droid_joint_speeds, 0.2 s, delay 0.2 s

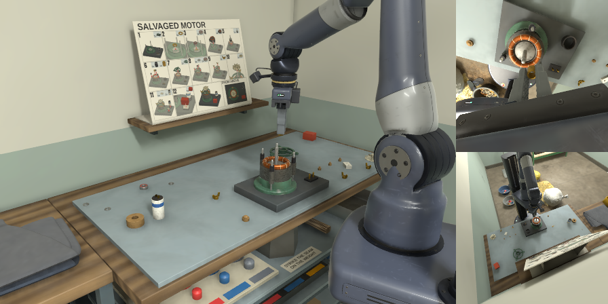R joints 28 20 95 0 64 -44, 403 -184 206, 1 -1 -100, 27 -96 1, 14. Torso joints 534. Base. Camera 39 766 514, 46 -82 -35, -87 -49 0

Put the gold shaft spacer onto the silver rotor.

[-0.01, 0.00, 0.00, 0.00, 0.00, 0.01, 1.00, 0.000, 0.000, 0.000, 0.00]
